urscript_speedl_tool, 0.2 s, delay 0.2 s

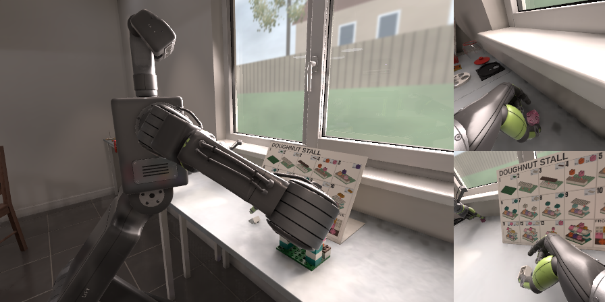R 105 408 802, -43 68 59, 81 1 58, 28, tips 15 17 124, 15 76 125, 6 43 74, -10 40 66, -21 39 60. L 51 433 1346, 48 87 12, 24 0 -97, 30, tips 15 -16 124, 15 -78 126, 6 -44 74, -10 -40 66, -21 -39 60. Base. Camera 1234, -1 22 97, 100 3 0

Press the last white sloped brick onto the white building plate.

speedl(in_tool([-0.013, -0.002, 0.013, 0.01, 0.04, -0.02]), a=5) # right
rq_move(181) # right
set_thumb([0.000, 0.000, 0.000]) # right
set_index([0.000, 0.000, 0.000]) # right
set_middle([0.000, 0.000, 0.000]) # right
set_ring([0.000, 0.000, 0.000]) # right
set_little([0.000, 0.000, 0.000]) # right
speedl(in_tool([0.000, 0.000, 0.000, 0.00, 0.00, 0.00]), a=5) # left
rq_move(174) # left
set_thumb([0.000, 0.000, 0.000]) # left
set_index([0.000, 0.000, 0.000]) # left
set_middle([0.000, 0.000, 0.000]) # left
set_ring([0.000, 0.000, 0.000]) # left
set_little([0.000, 0.000, 0.000]) # left
set_base([0.000, 0.000, 0.00])
